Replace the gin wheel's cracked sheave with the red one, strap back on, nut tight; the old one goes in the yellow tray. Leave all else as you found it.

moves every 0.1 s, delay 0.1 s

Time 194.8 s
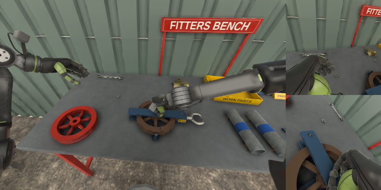C542 R516612338500600500455500589005t518532606i518561607m507544563r490542556l478541551e596531300 L430565348567574495492500400058t515490624i521417625m504417625r488416622l473414609e388585274 E493542

hold
hold
R500500500t500505498i501495498
R499500500t501500500i500499500e500506502
Rt500498500i500502500e502509502
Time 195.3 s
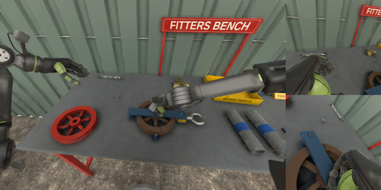C542 R516612338500600500455500589006t518532606i518561607m507544563r490542556l478541551e596532301 L430565348567574495492500400058t515490624i521417625m504417625r488416622l473414609e388585274 E493542

R500500500499505500500t500496500i500504500
R501500500499523499500
R502500499500543499500
R501499497501552499500
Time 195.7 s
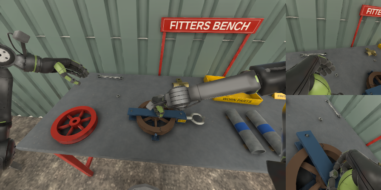C542 R516612338500600499477501597011t518528606i518565607m507544563r490542556l478541551e590534305 L430565348567574495492500400058t515490624i521417625m504417625r488416622l473414609e388585274 E493542

R500499497500554499500
R499499497500555499500i499500500e449500520
R500499497500555499500
R500499498500555498500e457506513
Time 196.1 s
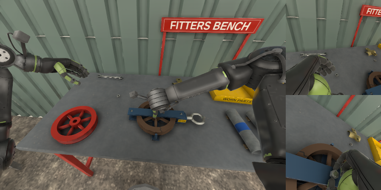C542 R515612337499600500544501590012t518528606i518565607m507544563r490542556l478541551e576534311 L430565348567574495492500400058t515490624i521417625m504417625r488416622l473414609e388585274 E493542

R501499498499554499500m500500501r500500501e461502508
R500499498499554499500i500501500m500499505r500498503l500499504e464496504
R500499498500554499500m500500506r501497503l500499503e471501503
R500498499500554499500m500499505r500498503l500500503
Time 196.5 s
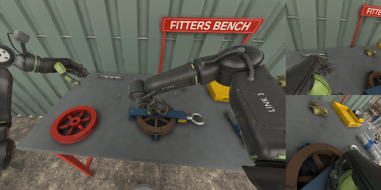C542 R515613337500600500598500519012t518528606i518565607m507544566r490541558l478541553e557535315 L431565348567574495492500400058t515490624i521417625m504417625r488416622l473414609e388585274 E493542

R500499499500553500500m500500505r500499503l500500503
R500499499500553500500m499500505r500501505
R500499499499554500500
R501499500499553500500r500501503l501500502
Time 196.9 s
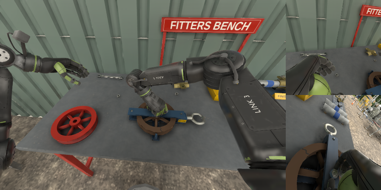C542 R515612337500600500587500451012t518528606i518566607m507543572r490540562l478540556e555539316 L431565348567574495492500400058t515490624i521417625m504417625r488416622l473414609e388585274 E493542

R501499500500553499500m500500501r500500502l501499503
R501499500500553499500l501500501e520505499
R501499500500554500500m500500501r500500501l500499501
R501499501500554500500l500499501
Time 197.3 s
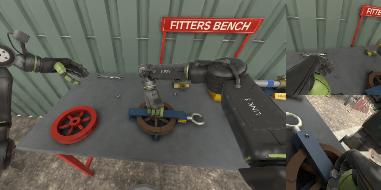C542 R515613337501600500525500403012t518528606i518566607m506544573r490540565l479540559e561543317 L431565348567574495492500400058t515490624i521417625m504417625r488416622l473414609e388585274 E493542

R501499500500553500500l500499501
R501499500500553500500
R502499500500554500500
R502499499500554500500
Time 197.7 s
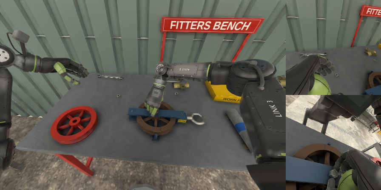C542 R515613338500600500448500415012t518528606i518566607m506544574r490540566l478539560e578543313 L430565348567574495492500400058t515490624i521417625m504417625r488416622l473414609e388585274 E493542

R502499499500554499500
R502500499500554499500
R501500499500550500500
R501499499500531501500
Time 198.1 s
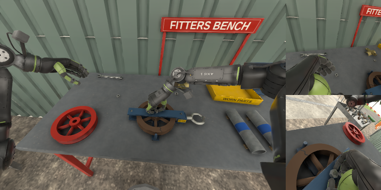C542 R516613338501600500401501488012t518528606i518566607m506544574r490540566l478539560e596535302 L430565348567574495492500400058t515490624i521417625m504417625r488416622l473414609e388585274 E493542

R500499499500512501500
hold
hold
Rt500505500i501495500
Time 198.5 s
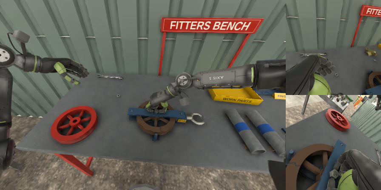C542 R516613339500600500400500508012t518528606i518566607m506544574r490540566l478539560e597533300 L430565348567574495492500400058t515490624i521417625m504417625r488416622l473414609e388585274 E493542

Ri500495500
hold
R500499499500496500500t500498500i500495500
R499499499500477500500t500501498i501497498m500500499l501500499
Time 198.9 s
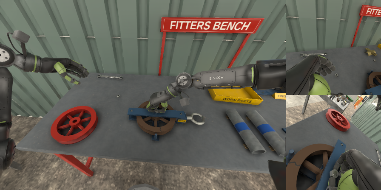C542 R516613338500600500400500506007t518531607i518562608m506544574r490540566l478539560e597534301 L430565348567574495492500400058t515490624i521417625m504417625r488416622l473414609e388585274 E493542

R499498498501457500500t500506496i501493496m500500497r500500497l501500497
R500498498501448501500t501511495i502491494
R499497498501446501500m500500497r500500497
R499497498501446501500t501510496i502490495m500500497r500500497l501500497
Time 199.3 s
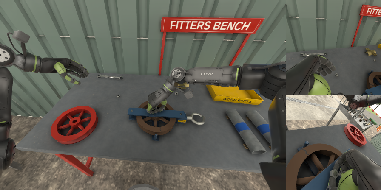C542 R515613338500600500410500457006t518532605i518561607m506544572r490540564l479539557e591542306 L430565348567574495492500400058t515490624i521417625m504417625r488416622l473414609e388585274 E493542

R500497497500445501500m500500497
R500498497500446500500i502489495m500500497r500500497e452502516
R501498497501446500500m500500497r500500497l500500498
R501498497501446500500
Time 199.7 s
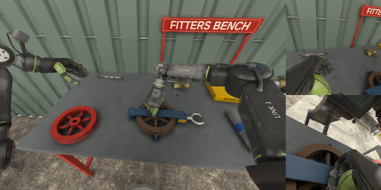C542 R515613337499600500478500402005t518532606i518561607m506544568r490540560l479539554e569545315 L430565348567574495492500400058t515490624i521417625m504417625r488416622l473414609e388585274 E493542

R502498498501445500500m500500497r500501497l500501498
R502499498501446500500e470491502
R502499498501446500500e473481499
R503499498501446500500m500501498r499501499l500501499
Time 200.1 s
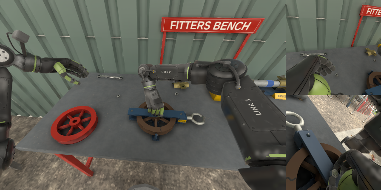C542 R515613337499600500547500412005t518532606i518561608m506544565r490541557l479540552e559544317 L430565348567574495492500400058t515490624i521417625m504417625r488416622l473414609e388585274 E493542

R503499499501446500500
R503499499501446500500e497483496
R503499499501447500500r500502499l500501499
R503499500501447500500
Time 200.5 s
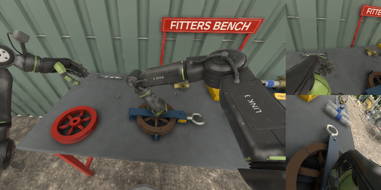C542 R515612336500600500599500483005t518532606i518561608m506545563r490542556l478541551e555534315 L431565348567574495492500400058t515490624i521417625m504417625r488416622l473414609e388585274 E493542

R502499500500447501500
R502499500500447501500
R502499501500446501500
R502499501500446500500
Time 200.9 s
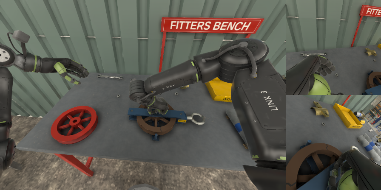C542 R516612337500600500586500551005t518532606i518561607m506545563r490543556l478542550e562530314 L431565348567574495492500400058t515490624i521417625m504417625r488416622l473414609e388585274 E493542

R502499501500446500500
R501500501500446501500
R501500501500447501500
R501499501500446501500e547503478
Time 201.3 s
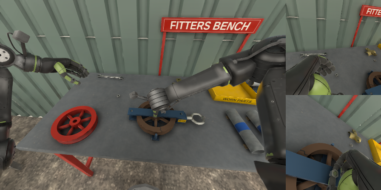C542 R516612337500600499523501597005t518532606i518561607m506545563r490543556l478542550e579528308 L430565348567574495492500400058t515490624i521417625m504417625r488416622l473414609e388585274 E493542

R501499501500450501500
R500499501501468501500
hold
hold
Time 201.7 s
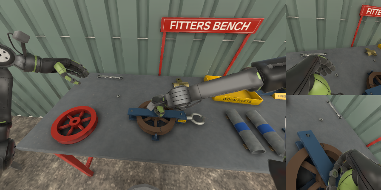C542 R516612338501600500457500590005t518532606i518561607m506545563r490543556l478542550e595530301 L430565348567574495492500400058t515490624i521417625m504417625r488416622l473414609e388585274 E493542

hold
Rt500505498i501494498
R501499499t500501500i500499500
Rt500498500i500502500e503506500
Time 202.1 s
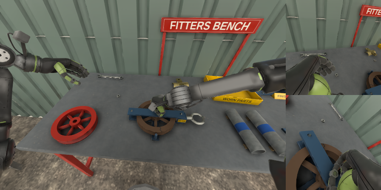C542 R516612338500600500456500590006t518532606i518561608m506545563r490543556l478542550e595530300 L430565348567574495492500400058t515490624i521417625m504417625r488416622l473414609e388585274 E493542

R501500499500503500500t500496500i500503500
R500501499499522500500i500503499
R499500498499542500500
R499499498500552499500m500499504r500499502l500499501
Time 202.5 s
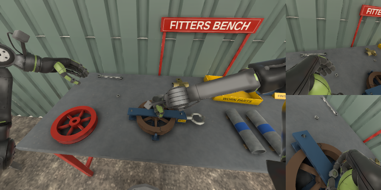C542 R516612338499600499486501599012t518528606i518565607m506545563r490543556l478542550e590531304 L430565348567574495492500400058t515490624i521417625m504417625r488416622l473414609e388585274 E493542

R499498497500554498500t499500500m500499506r500498506l501498505
R499498497500555499500i499501501m500500506
R500499497500555499500m500500505r500499504e451501515
R501499497500554499500m500500504r500499503l500500503
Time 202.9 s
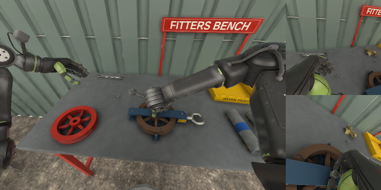C542 R516612337499600500554501584012t518528607i518565608m506544569r490541561l479540555e575532311 L430565348567574495492500400058t515490624i521417625m504417625r488416622l473414609e388585274 E493542

R500498498500554498500m500500504r500499503l500499503
R500499498500554499500m500500503r500499503
R500499498500554499500r500500502l500500502
R500499499499553500500r500500502
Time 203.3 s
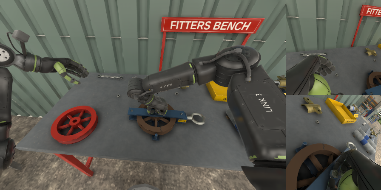C542 R515612337500600500598500519012t517528606i517566608m506544573r490540565l479539558e560535315 L431565348567574495492500400058t515490624i521417625m504417625r488416622l473414609e388585274 E493542

R500499499500553500500m500500501
R500499500500554500500
R500499500500554500500
R500499500500553500500
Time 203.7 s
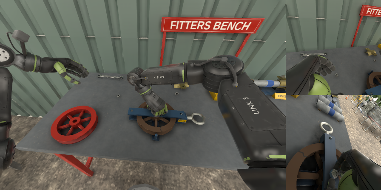C542 R515612337500600500582500442012t517528606i517566608m506543574r490540566l478539559e556542317 L431565348567574495492500400058t515490624i521417625m504417625r488416622l473414609e388585274 E493542

R500499500500553500500
R501499500500553500500
R502499500499554499500
R501499500499554500500
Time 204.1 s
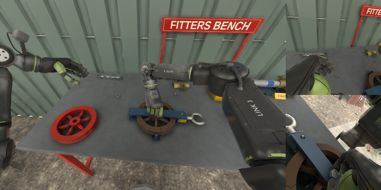C542 R515612337500600500515500401012t517528606i517566608m506543574r490540566l478539559e563546317 L431565348567574495492500400058t515490624i521417625m504417625r488416622l473414609e388585274 E493542

R501499500500554500500
R502499500500554499500
R502499500500553499500
R502500500500553500500e543490479
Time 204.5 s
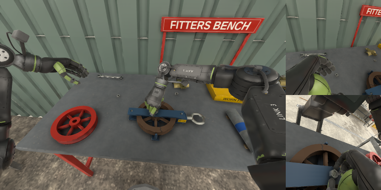C542 R515612338501600500439500421012t517528606i517566608m506543574r490540566l478539559e579547313 L430565348567574495492500400058t515490624i521417625m504417625r488416622l473414609e388585274 E493542

R501500499500554500500
R501499499500553499500
R502500499500550499500
R501499498500532501500
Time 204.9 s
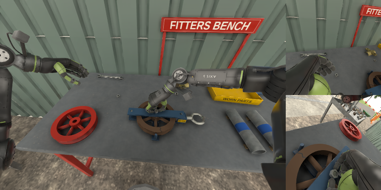C542 R515613338501600499401501488012t517528606i517566608m506543574r490540566l478539559e595542304 L430565348567574495492500400058t515490624i521417625m504417625r488416622l473414609e388585274 E493542

R500499498500512501500
hold
hold
Rt500505500i501495500
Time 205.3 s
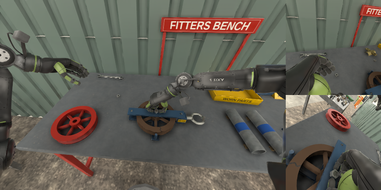C542 R516613338500600499400500507012t517528606i517566608m506543574r490540566l478539559e599537300 L430565348567574495492500400058t515490624i521417625m504417625r488416622l473414609e388585274 E493542

hold
Ri501494500
R500498499501497500500t500498499i500499499
R500498499501479500500t501502498i501496497m500500499r500500499
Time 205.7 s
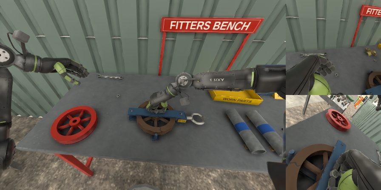C542 R516612338500600500400500506007t517531607i518562609m506543574r490540566l478539559e599538300 L430565348567574495492500400058t515490624i521417625m504417625r488416622l473414609e388585274 E493542

R500499499501460500500t501507496i501492495m500500497r500500497l501500497
R500499499500451501500t501511496i502489495
R499498499500448501500m500500497r500500497
R500498498501447501500i502489495m500500497r500500497l501500498
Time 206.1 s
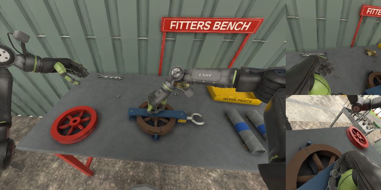C542 R515613338500600500418500443005t518532606i518561608m506543571r490540563l479539556e589546308 L430565348567574495492500400058t515490624i521417625m504417625r488416622l473414609e388585274 E493542

R500498498501448501500t500509496m500500497r500500497l500500498
R500499498500448500500m500500497r500500497l500500498e453502517
R501499498500447500500m500500497r500500497l500500498
R501498498501447500500
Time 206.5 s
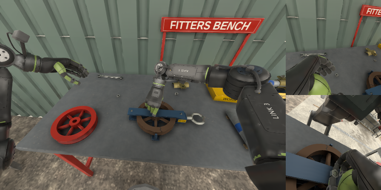C542 R515612337500600500473500404005t518532606i518561608m506544568r490540560l479539554e575548314 L430565348567574495492500400058t515490624i521417625m504417625r488416622l473414609e388585274 E493542

R501499498501448500500m500500497r500501498l500501498
R501499498501448500500e466486503
R501499498501448500500e467474500
R502499498501448500500m500501498r499501499l500501499e476476498
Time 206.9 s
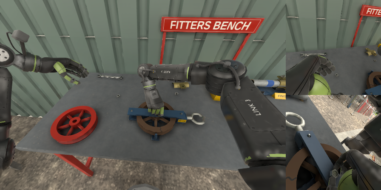C542 R515612337499600500548500412005t518532606i518561608m506544564r490541558l479540552e560545317 L430565348567574495492500400058t515490624i521417625m504417625r488416622l473414609e388585274 E493542

R502499498501447500500
R502500498501447500500e494486497
R503500499501448500500r500501499l500501499
R503499499501448501500
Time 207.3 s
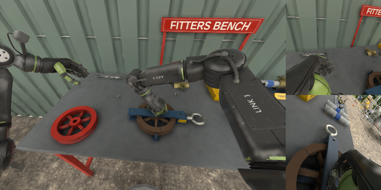C542 R515612337500600499598500481005t518532606i518561608m506545563r490541557l478541551e555536316 L430565348567574495492500400058t515490624i521417625m504417625r488416622l473414609e388585274 E493542

R503500499501447501500e512482494
R502500500501447501500
R502499500501448500500
R502500500500448501500e532497494
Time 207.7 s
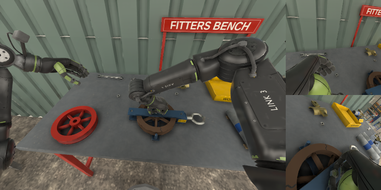C542 R515612337500600500588500548005t517532606i518561607m506545563r490542556l478542551e559530314 L431565348567574495492500400058t515490624i521417625m504417625r488416622l473414609e388585274 E493542

R502499500500450501500
R501496500500468501500
R501493499500488500500
R500491499
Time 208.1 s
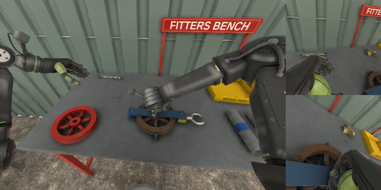C542 R515611337500600499547501588006t518532606i518561608m506545563r490542556l478542551e572528310 L430565348567574495492500400058t515490624i521417625m504417625r488416622l473414609e388585274 E493542

R499489499 L501499498
R491488494501502500500 L512501496500500503500
R479488487502504500500 L526505494501500506500
R466489478501505500500i503487492r500501499 L539508493501500508500
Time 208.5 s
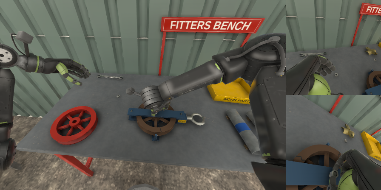C542 R513609336500600500549500587005t517534606i518563609m506545563r490542556l478542551e571527310 L434566347565576495492499400058t515490624i521417625m504417625r488416622l473414609e388585273 E493542

R458494473500507500500t502509496 L546512493501500510500
R455496473500508500500t502510495i502490495 L550513494501500511500
R455497473499508500500e445499499 L552514495501500511500
R457498474499508500500e447504497 L553513494500500511500
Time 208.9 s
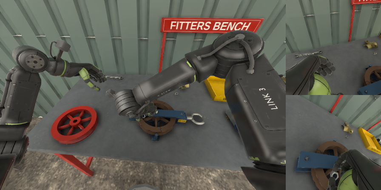C542 R492606324500600500558500581006t518531607i519559607m506545563r490543556l478542551e547526312 L456573345551586496493500400058t515490624i521417625m504417625r488416622l473414609e396586281 E493542

R459500475500508500500e454519500 L553512493501500511500
R468510480500507500500e466536505 L552512493501501511500
R479520487500507500500t501511493i500492497e478545507 L553514493501501512500
R491528494500506500500e489547507 L553514493501500512500
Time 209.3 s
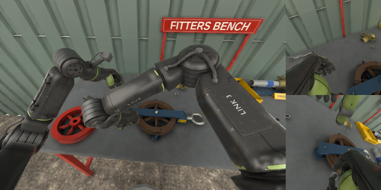C542 R479609316501600500566500575006t518531608i519559607m506545563r490543556l478542550e533534313 L474579343538593497492500400058t515490624i521417625m504417625r488416622l473414609e405585288 E493542

R498531497500505501500e494546505 L553514493501500511500
R500529499501505501500e499542503 L552513493501500511500e538487519
R500525499501504501500e500536501 L552512493501500511500e534475519
R501516499500502500500e500522500 L549512493501500511500e531466518
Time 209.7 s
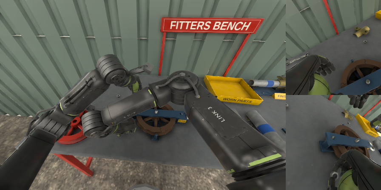C542 R477623314500600500573500569005t518531607i518559607m506545563r490543556l478542550e529557315 L499586340519598499492500400058t515490624i521417625m504417625r488416622l473414609e424578299 E493542

L534509495500500507500e522476511
L515504497500500503500e511491504
R500499499 Le502497501
hold
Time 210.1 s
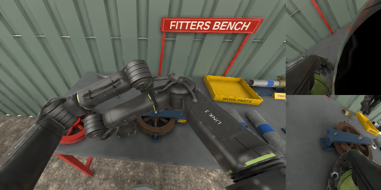C542 R477625314500600500573500568005t518531607i518559607m506545563r490543556l478542550e529558315 L507589339512599499492500400058t515490624i521417625m504417625r488416622l473414609e430571302 E493542

hold
hold
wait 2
R500499499e501506500
Re501506500
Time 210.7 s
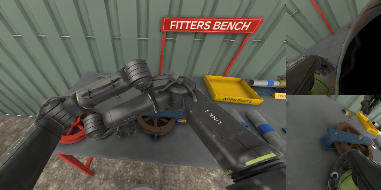C542 R477625314500600500573500568005t518531607i518559607m506545563r490543556l478542550e529558315 L507588339512599499492500400058t515490624i521417625m504417625r488416622l473414609e430571302 E493542

hold
hold
L502501499
Rt501511492i501493498 L503501499500500501500
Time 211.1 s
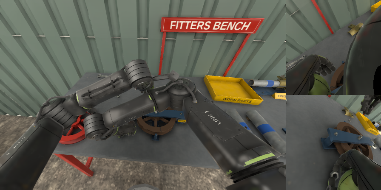C542 R477625314500600500573500568005t518531607i518559607m506545563r490543556l478542550e529560315 L507589339512599499492500400058t515490624i521417625m504417625r488416622l473414609e430571302 E493542

hold
L501499499
hold
Ri502491496
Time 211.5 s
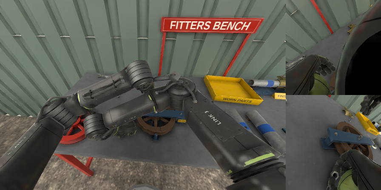C542 R477625314500600500573500568005t518532607i518561608m506545563r490543556l478542550e529560315 L508589339511599499492500400058t515490624i521417625m504417625r488416622l473414609e430571302 E493542

hold
R500498499e501504500
Re502508500
hold
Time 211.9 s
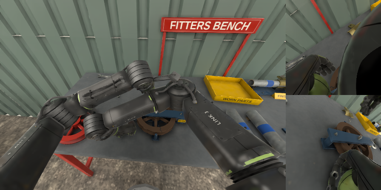C542 R477625314500600500573500568005t518532606i519561608m506545563r490543556l478542550e530562315 L508589339511599499492500400058t515490624i521417625m504417625r488416622l473414609e430571302 E493542

hold
R500499499501500500500
hold
L498499499
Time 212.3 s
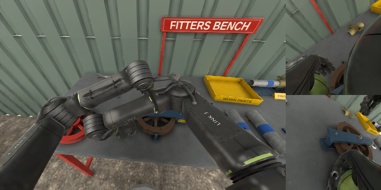C542 R477625314500600500573500568005t518532606i519561608m506545563r490543556l478542550e530562315 L508589339511599499492500400058t515490624i521417625m504417625r488416622l473414609e430571302 E493542

L489498504500500499500e486492499
L478496509500500498500e474491496
L465494515500500497500e467497492
R500497499 L457494518500500496500e463502488
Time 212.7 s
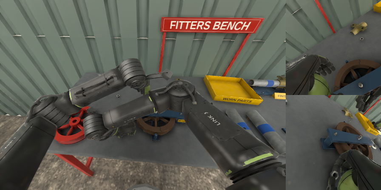C542 R476625314500600500573500568005t518532606i519561609m506545563r490543556l478542550e529562315 L501588342513599499492500400058t515490624i521417625m504417625r488416622l473414609e424569301 E493542

R500488499500499500500 L453494520500500496500
R502476500500497500500 L453493520500500496500
R507467503500496500500 L454494520500500496500
R515463507500495500500e518466504 L454494521500500497500
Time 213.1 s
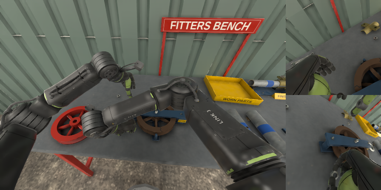C542 R478616315500600500570500571005t518532606i519561609m506545563r490543556l478542550e532556316 L479586352520598498492500400058t515490624i521417625m504417625r488416622l473414609e406570294 E493542

R528472516500494501500e532459504 L454494520500500497500
R539485525500494501500e544457502 L456494519501499497500
R545492529500494500500e549464499 L463495517501499497500
R546493529500494500500e551478497 L472495513500500498500
